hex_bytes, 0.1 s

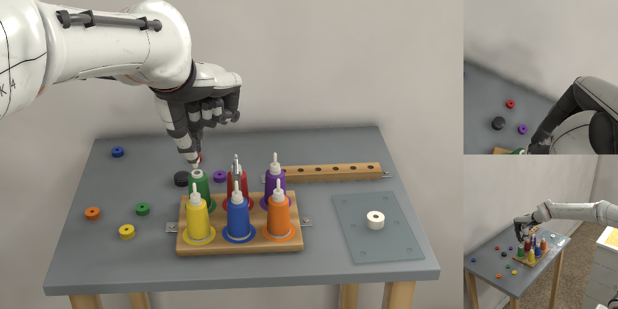R -84 490 761, 3 100 9, 29 -10 95, 0, tips 21 57 177, 24 77 179, 9 64 89, -15 60 80, -31 59 73. Camera 627, -3 55 83, 100 5 0

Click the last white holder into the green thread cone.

800800800800800800FFF800800800800800800800800800800800800800800800
